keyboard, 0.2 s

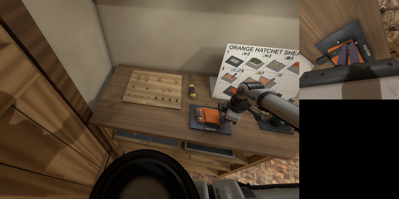R 363 590 319, 1 100 0, -46 0 -89, 7. Base. Camera 640, 0 79 61, 100 0 0

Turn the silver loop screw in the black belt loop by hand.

> e23 x7
